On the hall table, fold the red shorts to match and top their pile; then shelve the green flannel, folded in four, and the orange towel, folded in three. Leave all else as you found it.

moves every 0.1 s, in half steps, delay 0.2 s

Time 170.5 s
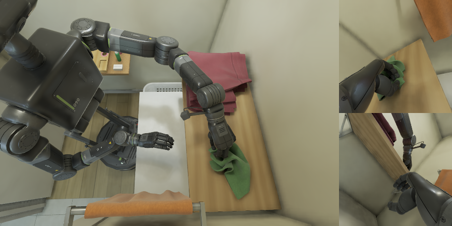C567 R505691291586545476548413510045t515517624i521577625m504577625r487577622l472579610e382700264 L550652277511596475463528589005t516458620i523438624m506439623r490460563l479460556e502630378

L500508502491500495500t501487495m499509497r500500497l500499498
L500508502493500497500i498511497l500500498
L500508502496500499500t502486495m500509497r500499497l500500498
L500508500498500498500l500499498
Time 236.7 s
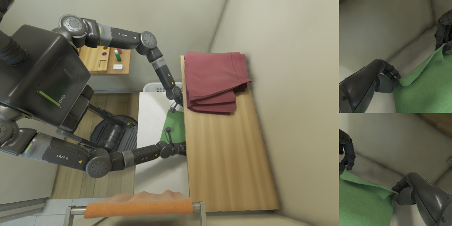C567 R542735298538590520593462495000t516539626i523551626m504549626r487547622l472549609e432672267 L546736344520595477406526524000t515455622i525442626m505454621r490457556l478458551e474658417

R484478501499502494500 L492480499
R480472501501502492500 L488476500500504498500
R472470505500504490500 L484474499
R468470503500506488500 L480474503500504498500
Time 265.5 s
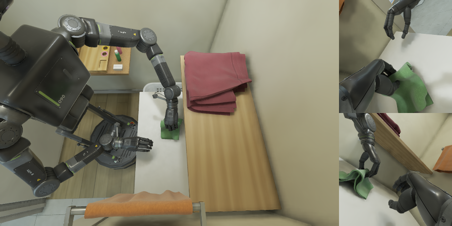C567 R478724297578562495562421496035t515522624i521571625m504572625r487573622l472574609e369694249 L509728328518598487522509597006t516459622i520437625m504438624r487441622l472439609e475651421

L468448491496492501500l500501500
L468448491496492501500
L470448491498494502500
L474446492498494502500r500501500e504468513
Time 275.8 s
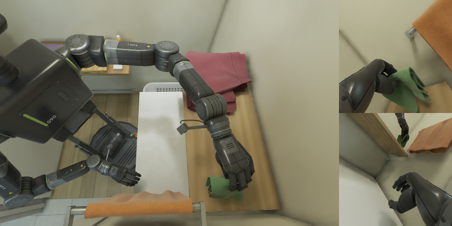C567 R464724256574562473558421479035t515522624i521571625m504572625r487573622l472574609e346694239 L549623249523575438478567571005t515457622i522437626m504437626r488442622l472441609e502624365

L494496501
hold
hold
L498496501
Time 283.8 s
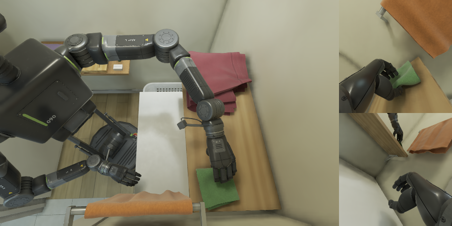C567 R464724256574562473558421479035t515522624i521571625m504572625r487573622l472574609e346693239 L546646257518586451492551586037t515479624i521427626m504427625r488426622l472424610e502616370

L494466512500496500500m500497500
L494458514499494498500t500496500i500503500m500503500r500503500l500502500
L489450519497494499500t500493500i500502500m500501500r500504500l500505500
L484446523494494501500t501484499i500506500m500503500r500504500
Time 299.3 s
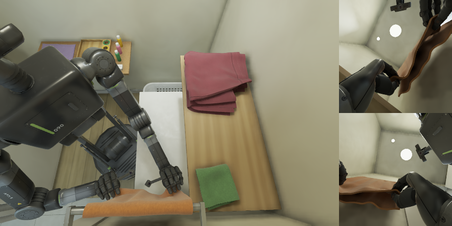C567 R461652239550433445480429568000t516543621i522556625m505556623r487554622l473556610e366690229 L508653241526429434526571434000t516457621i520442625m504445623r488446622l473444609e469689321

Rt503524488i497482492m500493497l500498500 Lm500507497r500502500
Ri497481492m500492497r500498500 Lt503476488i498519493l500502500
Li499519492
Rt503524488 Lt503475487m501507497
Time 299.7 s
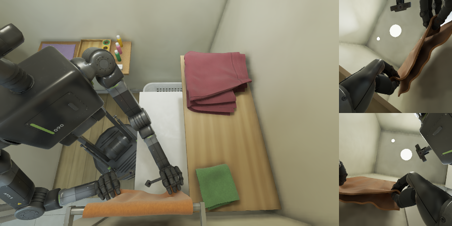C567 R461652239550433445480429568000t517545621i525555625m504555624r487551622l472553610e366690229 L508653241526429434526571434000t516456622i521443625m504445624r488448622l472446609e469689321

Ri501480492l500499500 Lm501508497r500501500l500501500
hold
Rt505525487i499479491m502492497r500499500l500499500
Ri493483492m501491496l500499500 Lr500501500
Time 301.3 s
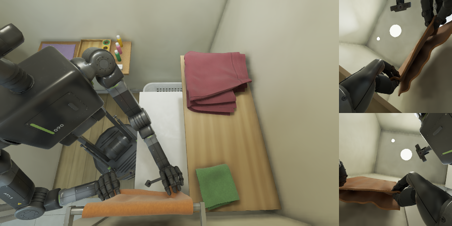C567 R461652239550433445480429568000t513546621i521552626m503554625r487547622l472549610e366690229 L508653241526429434526571434000t516455621i525445625m504446624r488450622l472448609e469689321

R497492507500498500500 L498492508
R497486514503498501500 L497484514503500501500
R496478519507498500500 L497474524507500503500
R495472525510498500500 L496466529509498503500
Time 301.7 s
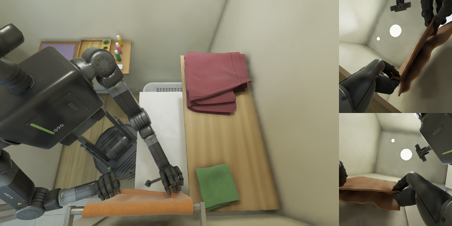C567 R461651240550433445480429568000t513546622i521553626m503554625r487547622l472549610e366690229 L508652241526429434526571434000t516455621i525445625m504446624r488450622l472448609e469689322

R494462531511498502500 L496458537509498503500e501520562
R494456533511496502500 L494454538511498505500e513516571
R494454531513496501500 L493450539511498505500e517510574
R493452529512494504500 L493450539512496504500
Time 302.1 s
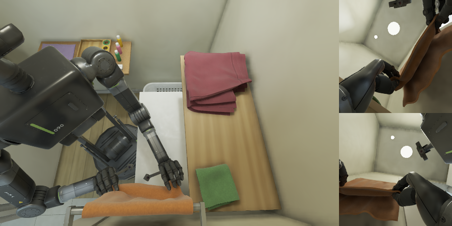C567 R460645245552438441480424562000t513546622i521553626m503554625r487547622l472549610e366692232 L508645247528435430525576439000t516455621i525445625m504446624r488450622l472448609e469694336

R493450529512494504500e500512524 L492446537512496504500
R492450527512494504500 L492448535512496506500
R493448525514494503500 L492448535512496506500
R491448523514492503500 L492448535512494506500
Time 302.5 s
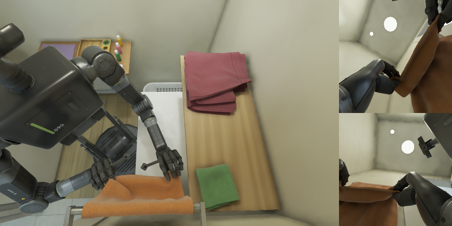C567 R460636250555444438479419554000t513546622i521553626m503555626r487547622l472549610e366694236 L506636254532442425523582447000t516455621i525445625m504446624r488450622l472448609e469696348

R494450519512494504500 L493452532511494505500
R494458516509494503500 L493458525508496504500
R495468511507496503500 L495468518507498503500
R495478506506496501500 L495478511506498501500
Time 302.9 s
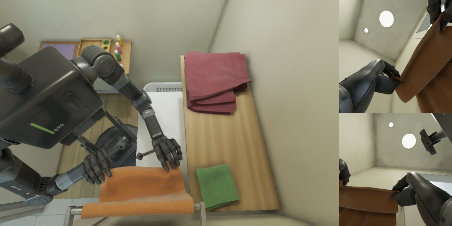C567 R459627254559451436479414546000t513546622i521553626m503555626r487547622l472549610e367696240 L505627260537449422521586454000t516455621i525445625m504446624r488450622l472448609e467697353

R497486502 L497488507
hold
hold
hold
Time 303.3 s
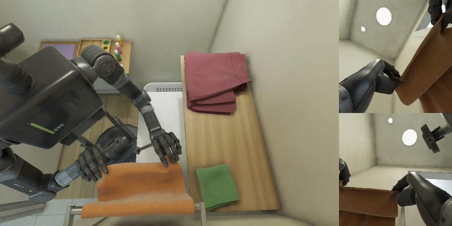C567 R458622256561454435479412542000t513546622i521553626m503555626r487547622l472549610e369697242 L505623263538453421521588458000t516455621i525445625m504446624r488450622l472448609e466697356

hold
hold
R499500496 L501498494
hold
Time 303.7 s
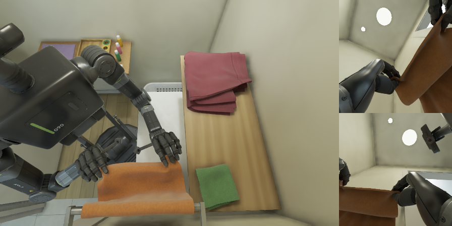C567 R458622256561454435478412542000t513546622i521553626m503555626r487547622l472549610e369697242 L505622263538453421521588458000t516455621i525445625m504446624r488450622l472448609e466697356

hold
hold
hold
hold
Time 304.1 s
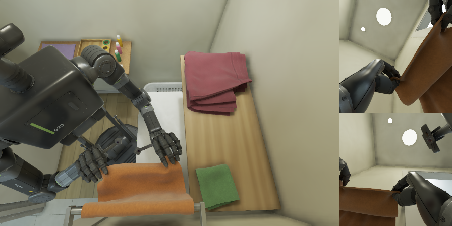C567 R458622255561454435478412542000t513546622i521553626m503555626r487547622l472549610e369696242 L505622262538452421521588457000t516455621i525445625m504446624r488450622l472448609e467697355

hold
B499500501
B493501507
B482501517
B468502528
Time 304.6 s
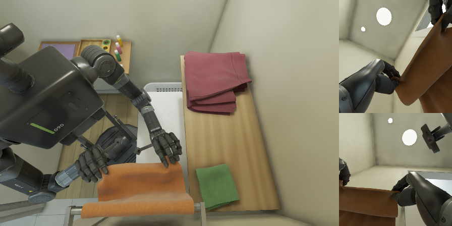C567 R458623256561454435478412542000t513546622i521553626m503555626r487547622l472549610e369696242 L505622262538453421521588458000t516455621i525445625m504446624r488450622l472448609e466697356

B457503538
R487496510500500500500 B448503546
B442503552
R497498499 B440502553
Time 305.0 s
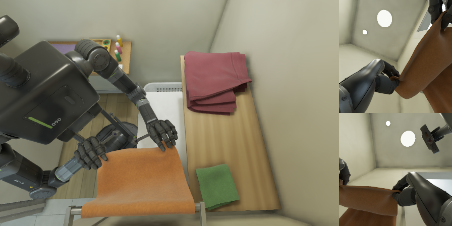C567 R453623271566454441475412540000t513546622i521553626m503555626r487547622l472549610e364697251 L499623282545453424525588460000t516455621i525445625m504446624r488450622l472448609e449697375

B441502554
B443502552
B450503546
Rm501490495 B459502537
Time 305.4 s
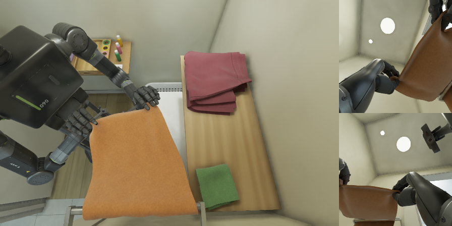C567 R443622294574454450470412537000t512546622i521553626m503554626r487547622l472549610e359697261 L487622311555452431530588463000t516455621i525445625m504446624r488450622l472448609e429697393

B469502528
L510504491501500502500 B481501517
hold
hold
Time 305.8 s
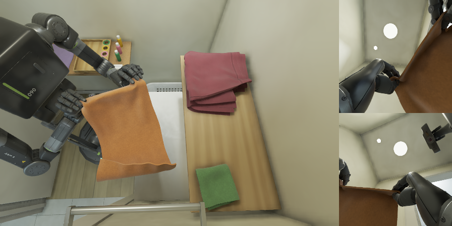C567 R431622312579454459466412533000t512546622i521553626m503554626r487547622l472549610e352697269 L473622334562452438534588467000t516455621i525445625m504446624r488450622l472448609e407697409

L505500497
hold
hold
hold
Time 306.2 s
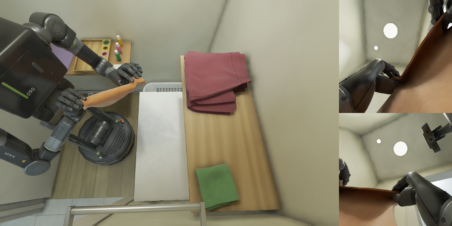C567 R432623313579455460466412532000t512546622i520553626m503554626r487547622l472549610e352697270 L473623335563453438534588467000t516455621i525445625m504446624r488450622l472448609e405697410

hold
hold
hold
hold
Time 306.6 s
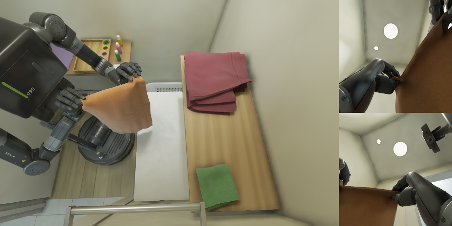C567 R431622313579454460466412532000t512546622i520553626m503554626r487547622l472549610e351697270 L472622336563453439534588467000t516455621i525445625m504446624r488450622l472448609e405697410

hold
hold
hold
hold
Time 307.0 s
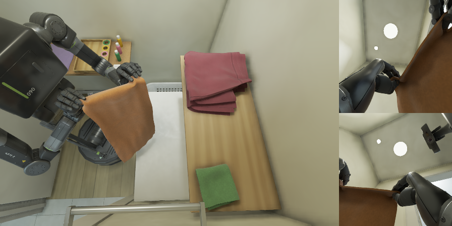C567 R431622313579454460466412532000t512546622i520553626m503554626r487547622l472549610e351697270 L472622336563453439534588467000t516455621i525445625m504446624r488450622l472448609e405697410

hold
hold
hold
hold
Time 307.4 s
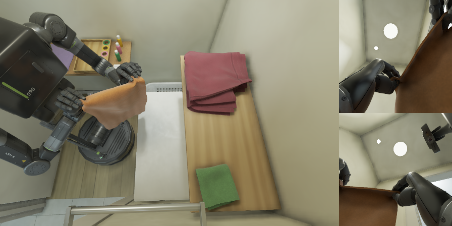C567 R431622313579454460466412532000t512546622i520553626m503554626r487547622l472549610e351697270 L472622336563453439534588467000t516455621i525445625m504446624r488450622l472448609e405697410

hold
hold
hold
hold
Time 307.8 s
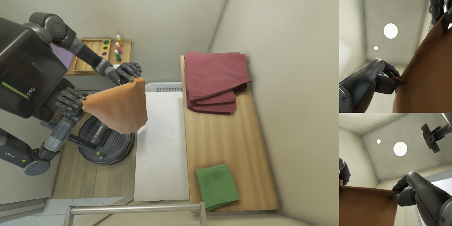C567 R431622313579454460466412532000t512546622i520553626m503554626r487547622l472549610e351697270 L472622336563453439534588467000t516455621i525445625m504446624r488450622l472448609e405697410

hold
hold
hold
hold
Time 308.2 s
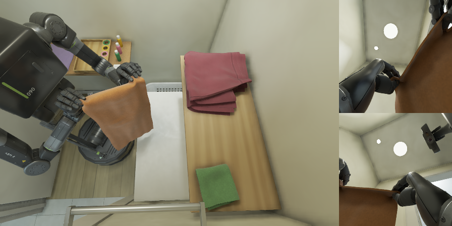C567 R431622313579454460466412532000t512546622i520553626m503554626r487547622l472549610e351697270 L472622336563453439534588467000t516455621i525445625m504446624r488450622l472448609e405697410

hold
hold
hold
hold
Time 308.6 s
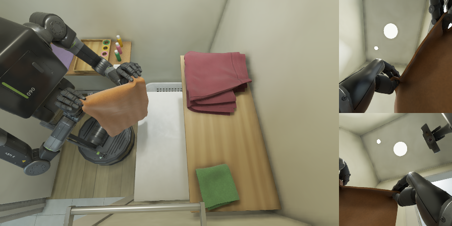C567 R431622313579454460466412532000t512546622i520553626m503554626r487547622l472549610e351697270 L472622336563453439534588467000t516455621i525445625m504446624r488450622l472448609e405697410

hold
hold
hold
hold
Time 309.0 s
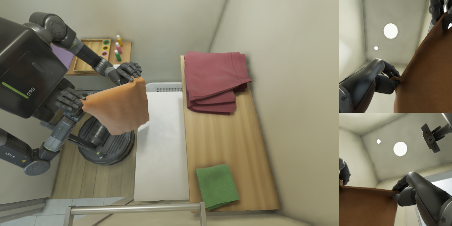C567 R431622313579454460466412532000t512546622i520553626m503554626r487547622l472549610e351697270 L472622336563453439534588467000t516455621i525445625m504446624r488450622l472448609e405697410

hold
hold
hold
hold
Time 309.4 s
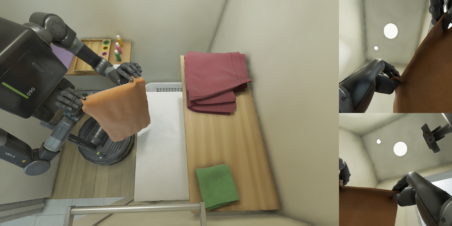C567 R431622313579454460466412532000t512546622i520553626m503554626r487547622l472549610e351697270 L472622336563453439534588467000t516455621i525445625m504446624r488450622l472448609e405697410

hold
hold
hold
hold
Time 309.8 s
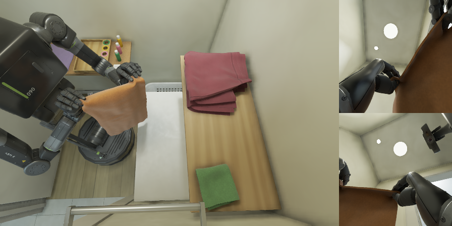C567 R431622313579454460466412532000t512546622i520553626m503554626r487547622l472549610e351697270 L472622336563453439534588467000t516455621i525445625m504446624r488450622l472448609e405697410

hold
hold
hold
hold
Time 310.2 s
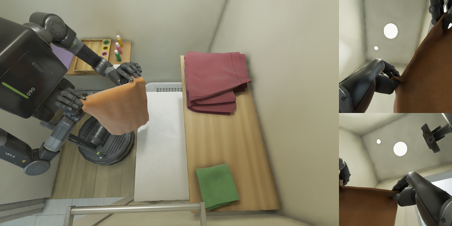C567 R431622313579454460466412532000t512546622i520553626m503554626r487547622l472549610e351697270 L472622336563453439534588467000t516455621i525445625m504446624r488450622l472448609e405697410

hold
hold
hold
hold
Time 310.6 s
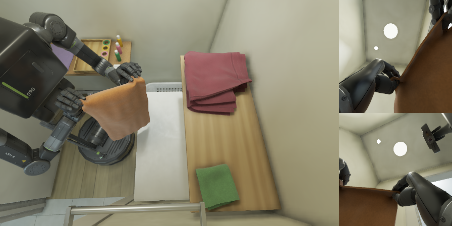C567 R431622313579454460466412532000t512546622i520553626m503554626r487547622l472549610e351697270 L472622336563453439534588467000t516455621i525445625m504446624r488450622l472448609e405697410

hold
hold
hold
hold
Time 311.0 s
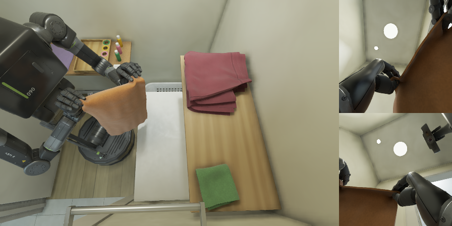C567 R431622313579454460466412532000t512546622i520553626m503554626r487547622l472549610e351697270 L472622336563453439534588467000t516455621i525445625m504446624r488450622l472448609e405697410

hold
hold
hold
hold
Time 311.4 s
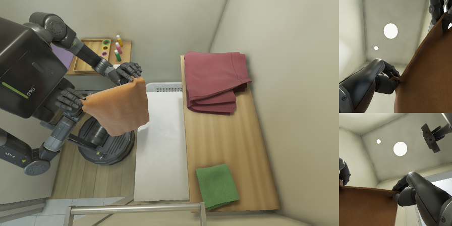C567 R431622313579454460466412532000t512546622i520553626m503554626r487547622l472549610e351697270 L472622336563453439534588467000t516455621i525445625m504446624r488450622l472448609e405697410

hold
hold
hold
R504496493502500501500 L504496493503500503500
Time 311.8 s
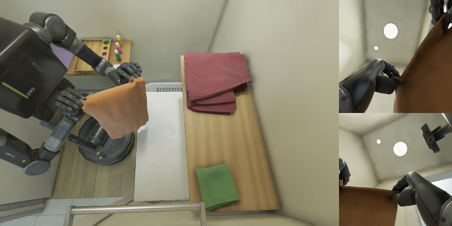C567 R431622313579454460466412532000t512546622i520553626m503554626r487547622l472549610e351697270 L472622336563453439534588467000t516455621i525445625m504446624r488450622l472448609e405697410

R509494485505500505500 L510494483505502505500
R515492478509502510500 L516490473508502508500
R519490470511502512500 L522490465513502511500
R523488463514502515500 L526486458516504514500
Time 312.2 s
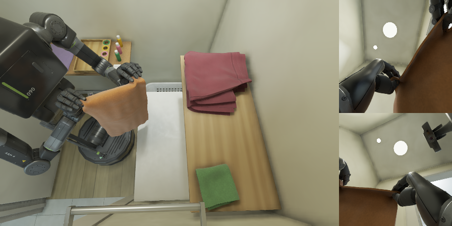C567 R432622312580456459467411531000t512546622i520553626m503554626r487547622l472549610e352697271 L473622334564455438532589468000t516455621i525445625m504446624r488450622l472448609e405697409

R526486456517502516500 L531486453517504516500
R527486454519504518500e508504523 L532486448517504518500
R529486453519504518500e519498511 L534486448519504518500
R529486453519504518500e529494499 L534486448519504518500t503476487
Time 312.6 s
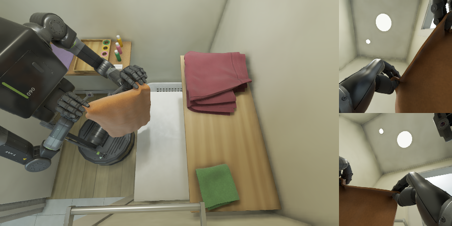C567 R437620305583468454477406523000t512546622i520553626m503554626r487547622l472549610e351698275 L479620326566467432523594477000t516455621i525445625m504446624r488450622l472448609e410696405

R531486451519504518500e533490491 L534488448519504518500
R531488451520504520500e538486486 L534490446520504520500
R529490451518504520500e538482480 L532490446519504518500
R527492452518504520500e541480473 L532492446519504518500
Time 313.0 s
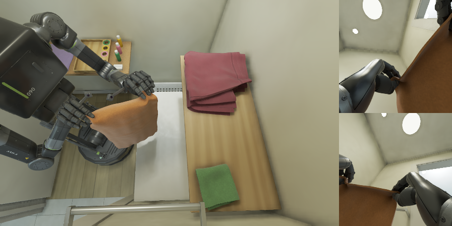C567 R444619294585487448490401509000t512546622i520553626m503555626r487547622l472549610e358696274 L487619314566487426509599490000t516455621i525445625m504446624r488450622l472448609e417692395

R529494451517504518500i499480491e541474469 L530492447519506518500
R529494453517502518500e542470462 L532492446520506515500
R527494454515504519500e540468463 L530492447520506513500i495516493
R527494452516504521500e536472472 L530494447520504515500
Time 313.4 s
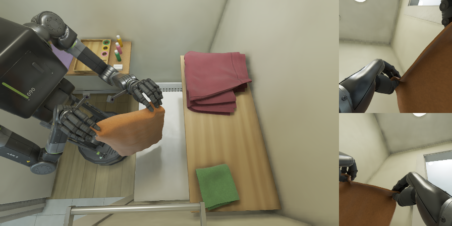C567 R449618285584503446502400498000t512546622i521553626m503555626r487547622l472549610e364693270 L492618304565503424498600502000t516455621i525445625m504446624r488450622l472448609e422689388

R527494452516504521500e533476485 L530494447519504516500
R527494452515504519500e531480492 L530494449519504516500i496517493
R527496452515504519500e531478494 L530496447518506514500
R527496452515504519500e531478492 L528496447520506513500
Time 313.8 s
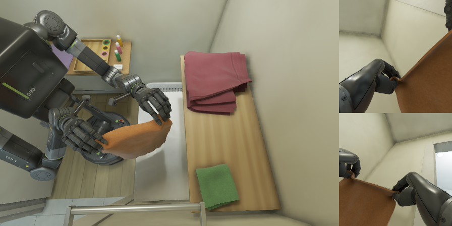C567 R455618275581520446516402487000t512546622i521553626m503555626r487547622l472549610e371687264 L499618293561520423488598516000t515454621i523445625m504446624r488450622l472448609e430682380

R525496452515504519500e530476490 L528496447520506513500i498518492l500501500e542444477
R522498457515504517500e527478491 L525496452518504514500e542444485
R520496464512504513500 L522498459513504511500e536448489
R514498474509502510500 L515498471510502508500m500508496e524462488
